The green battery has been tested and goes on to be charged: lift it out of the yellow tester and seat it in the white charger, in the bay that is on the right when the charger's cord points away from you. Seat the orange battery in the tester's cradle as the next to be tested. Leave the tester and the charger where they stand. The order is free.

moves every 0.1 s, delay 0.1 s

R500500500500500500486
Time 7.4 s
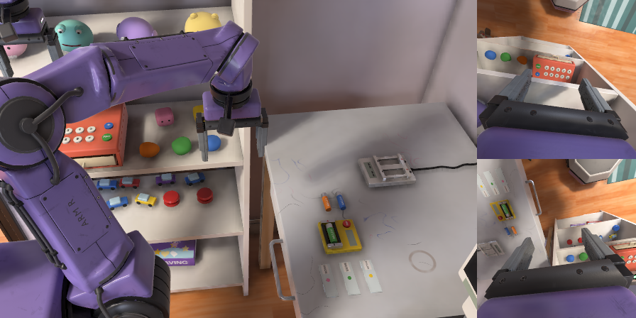C545 R493644401500600500401500489094e435573342 L392627442500600500401500489094e354604374

R503502499
R508506499500500500486
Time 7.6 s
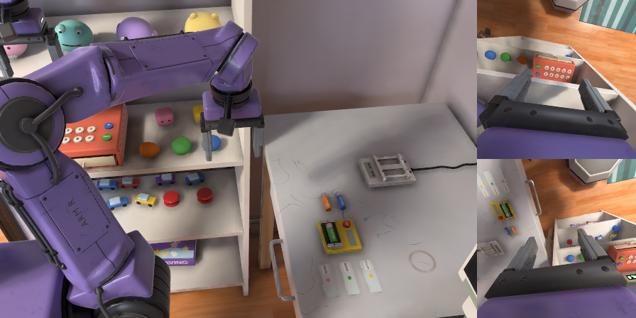C545 R493644401500600500401500489080e435573342 L392627442500600500401500489094e354604374

R518512498502500500500
R529520497505500500486
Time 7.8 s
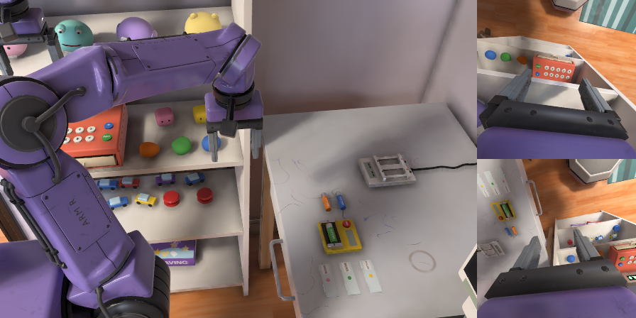C545 R495646400500600500401500489065e437573343 L392627442500600500401500489094e354605374

R540526496509500501500
R547531495512500501486e531496513
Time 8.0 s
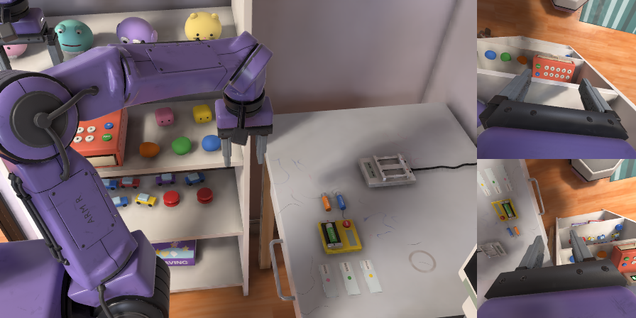C545 R501650400499600505401500489051e441572344 L392627442500600500401500489094e354605374

R551534495514500501500e531500522
R553535495515501501486e530505530
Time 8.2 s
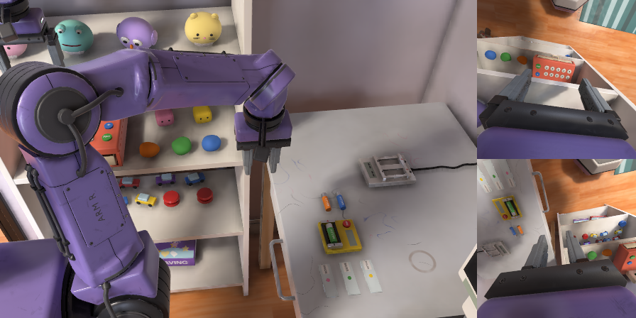C545 R510656399498599513401499489037e447571347 L392627441500600500401500489094e354604374

R553535496515501501500e535508532
R554534496515501500500e541511531
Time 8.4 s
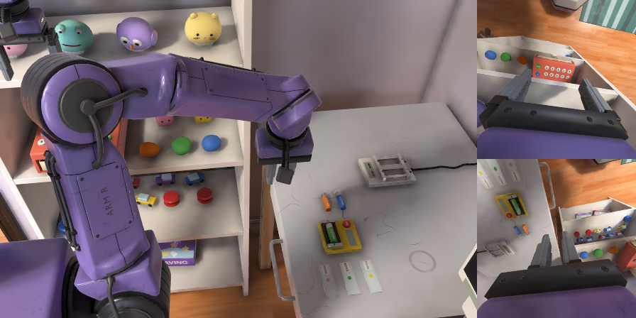C545 R519662399496598521401499489023e453573353 L392627442500600500401500489094e354604374

R553535496515501500500e549512526
R553536496516501500500e555514520
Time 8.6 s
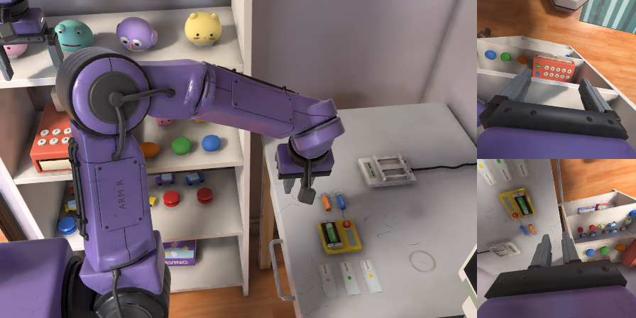C545 R528668398496595530401499490023e461575358 L392627442500600500401500489094e354605374

R547539496515501500500e560514511
R541543496513500500500e561516502
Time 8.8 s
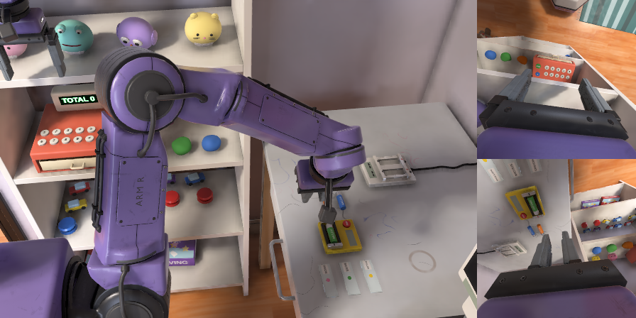C545 R537674397495592538401499490023e472577360 L392627442500600500401500489094e354605374

R529540497510500500500e551515498
R518534498e537513498
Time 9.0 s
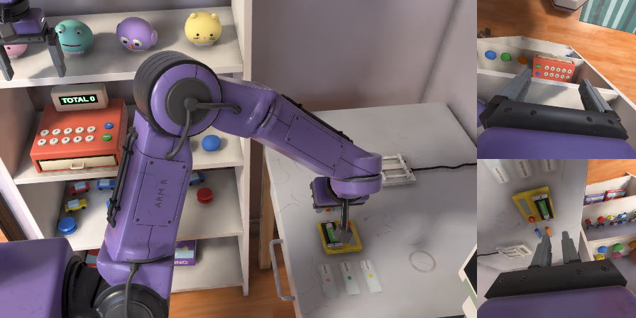C545 R543682397494589544401499489023e482580360 L392627442500600500401500489094e354605374

R508523499503501499500
R503515500
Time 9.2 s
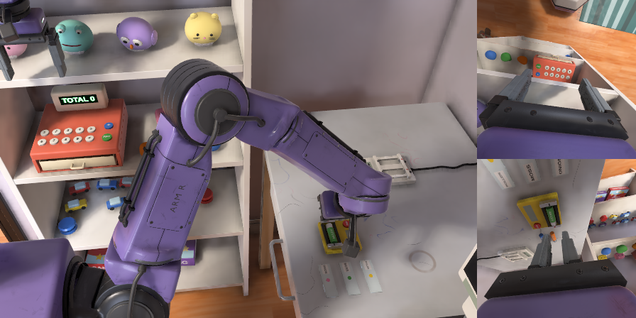C545 R545687396494588546401499490023e487582360 L393627442500600500401500489094e354604374

R500508500
R500505500
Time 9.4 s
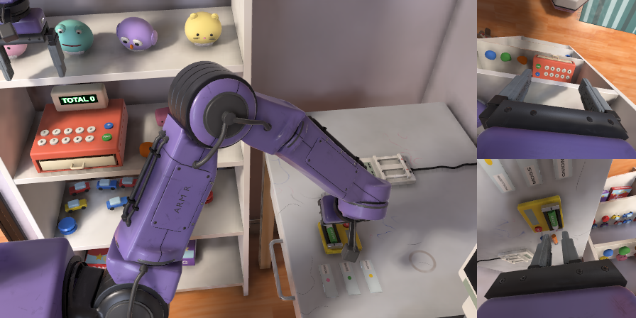C545 R545689396495588547400500490023e488582360 L392627442500600500401500489094e354604374

hold
hold
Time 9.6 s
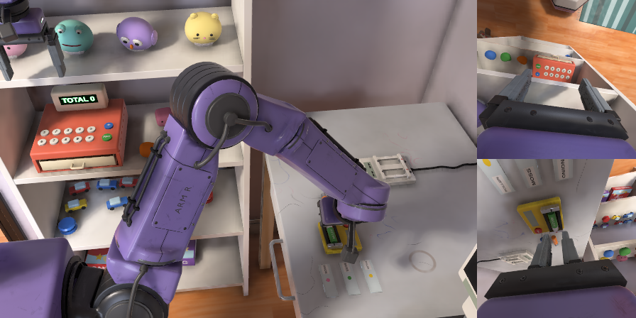C545 R545690396495588547400500490023e488583360 L392627442500600500401500489094e354604374

hold
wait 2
R500505499
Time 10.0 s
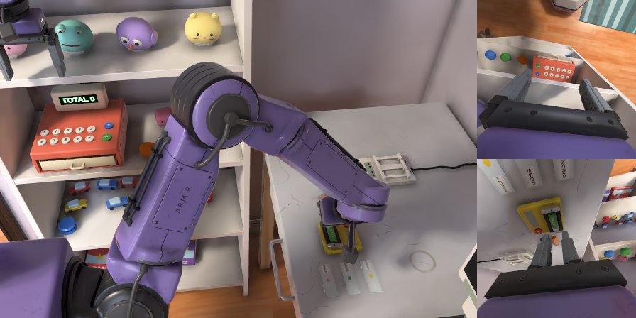C545 R545690397495588547400500490023e488583360 L392627442500600500401500489094e354604374

R500510499500499500500
R500515499
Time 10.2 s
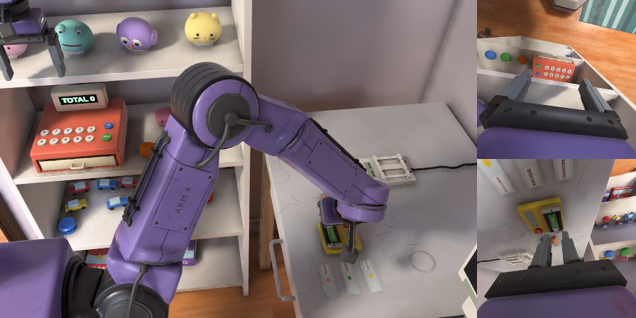C545 R545690396496588547400500490023e489583360 L392627442500600500401500489094e354604374

R500516499
R499513499
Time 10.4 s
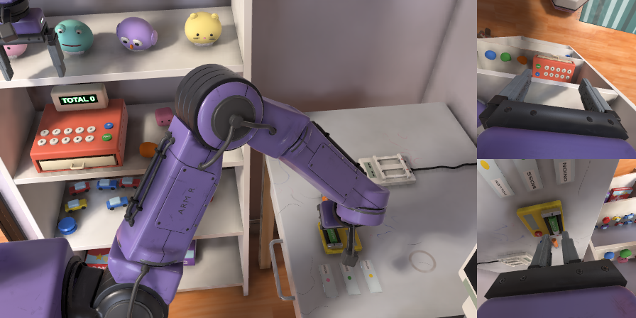C545 R545693396495588547401500489023e491584360 L392627442500600500401500489094e354604374

R499509500
R499505500
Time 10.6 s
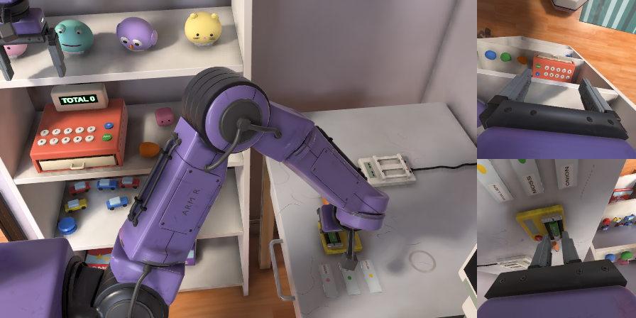C545 R545696396495588547401500489023e492585360 L392627442500600500401500489094e354604374

hold
R500501500
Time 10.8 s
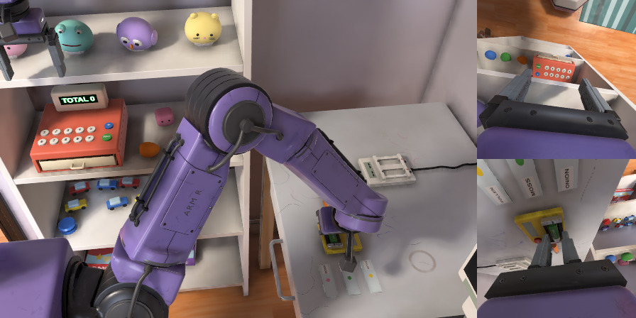C545 R545696396495588547401500489023e493585360 L392627442500600500401500489094e354604374

hold
hold
R500500500500500500476
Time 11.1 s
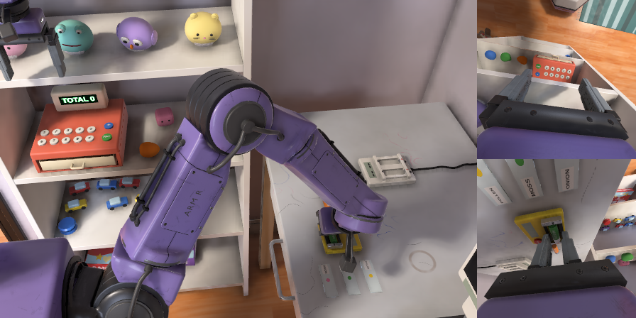C545 R545697396495588547401500489023e493585360 L392627442500600500401500489094e354604374

hold
hold
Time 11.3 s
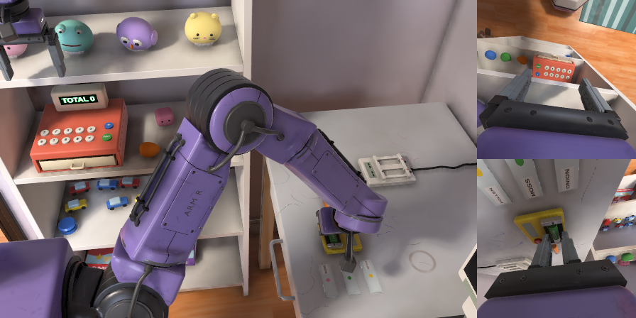C545 R545697396495588547401500489013e493585360 L392627442500600500401500489094e354604374

hold
R500497500
R500493499
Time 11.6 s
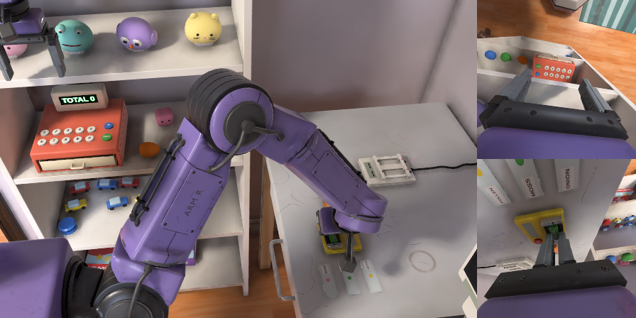C545 R545697396495588547401500489013e493585360 L392627442500600500401500489094e354604374

R502483502500502500500e488494501
R505470505500505500500e481491502
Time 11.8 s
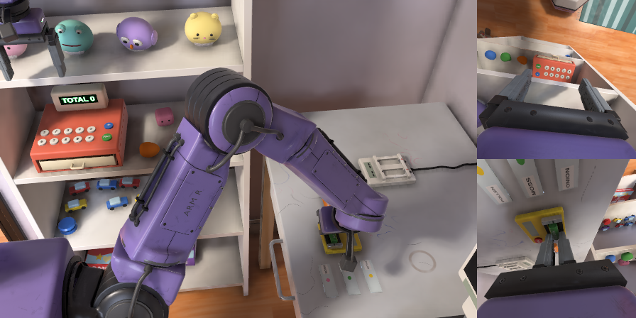C545 R546695396495588547400500490013e492585360 L392627442500600500401500489094e354604374

R514464514500513500500
R525468524500524500500
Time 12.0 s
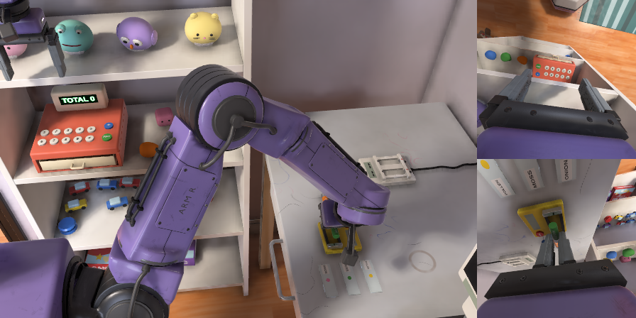C545 R547688398498588547400500495013e487583361 L392627442500600500401500489094e354605374

R535479532500534500500
R540489537500539500500
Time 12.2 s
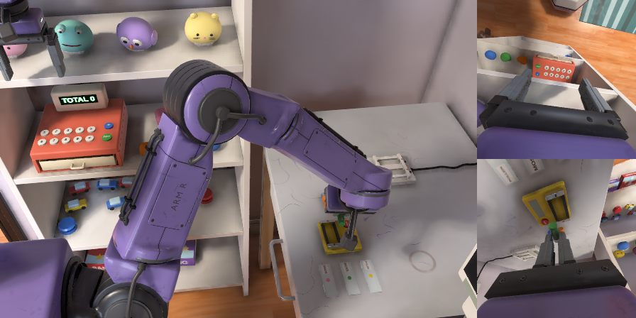C545 R553684403506589546401500514013e485583364 L392627441500600500401500489094e354605374

R542496538500541499500e489524538
R542499537500541499500e489531542
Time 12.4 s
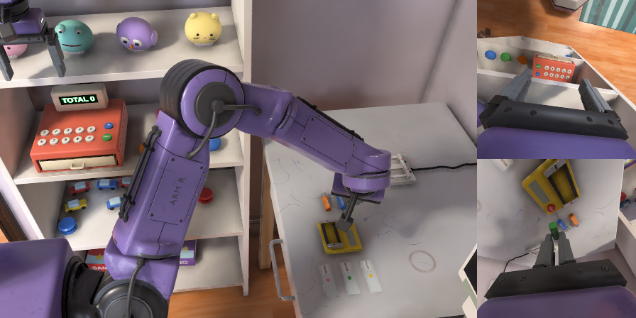C545 R560683410517589543407499538013e483587370 L392627442500600500401500489094e354604374

R541500536500541499500e489539544
R541499535501541499500e492545542
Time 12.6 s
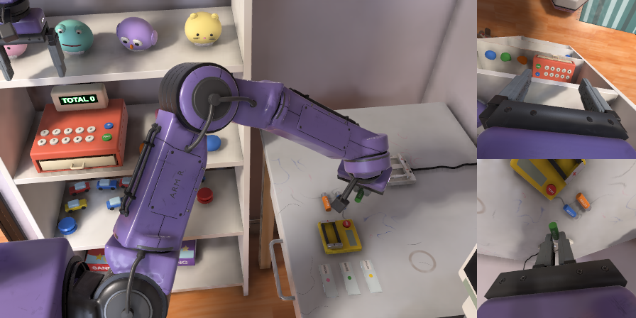C545 R567683416527589537419500559013e481593377 L392627442500600500401500489094e354604374

R541500535501542499500
R541500535501542499500
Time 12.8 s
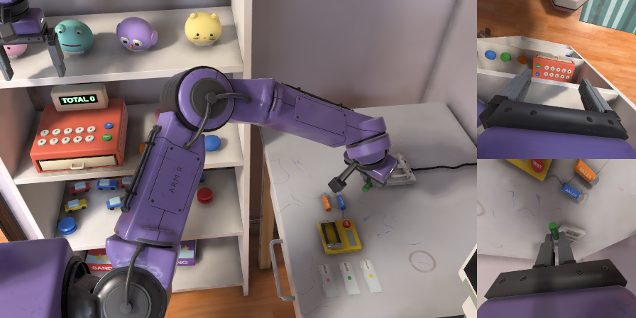C545 R574683422535589529436500577013e480602385 L392627442500600500401500489094e354604374

R539501535500540499500
R537502533500537499500
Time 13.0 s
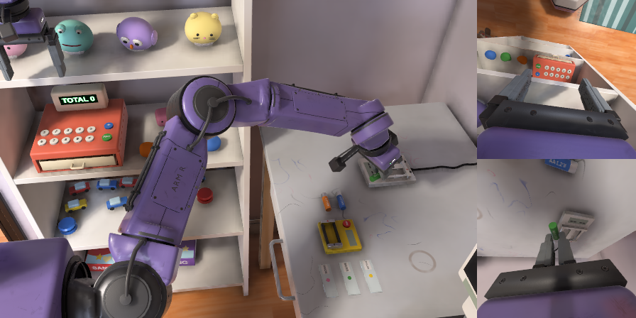C545 R581683428541589520458500591013e482612389 L392627442500600500401500489094e354604374

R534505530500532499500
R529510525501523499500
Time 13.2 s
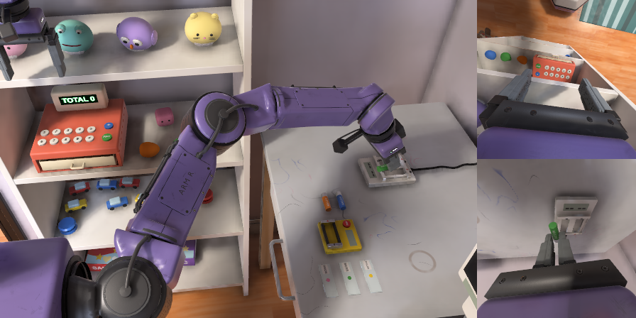C545 R587683434545589510477500597013e489622390 L392627442500600500401500489094e354604374

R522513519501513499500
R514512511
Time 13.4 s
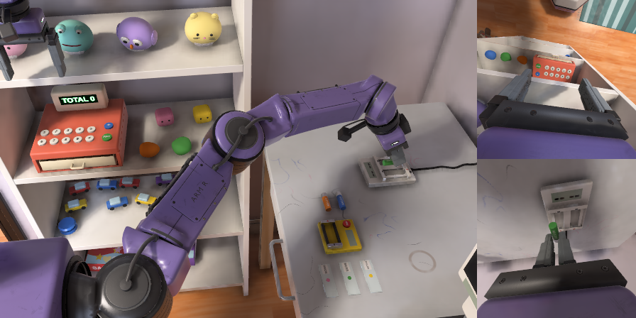C545 R591686438546589506487500599013e497630388 L392627442500600500401500489094e354604374

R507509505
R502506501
